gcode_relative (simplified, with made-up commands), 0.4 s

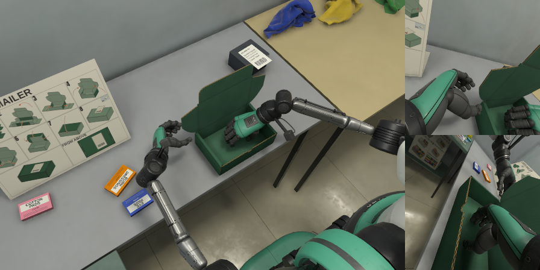R 524 27 819, 13 2 -99, 20 98 5, 47, tips 15 15 124, 21 77 125, 4 77 125, -12 78 121, -28 80 109. L 616 203 894, 5 -87 -49, -100 -6 0, 47, tips 15 -16 124, 21 -77 125, 4 -78 125, -12 -78 121, -27 -80 109. Base. Camera 124 456 1777, 44 -29 -85, -52 -85 2

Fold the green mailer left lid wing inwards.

T1 G91 G1 X0.0 Y0.0 Z0.0 A0.0 B0.0 C0.0 S43.4
T2 G91 G1 X46.2 Y-9.8 Z32.8
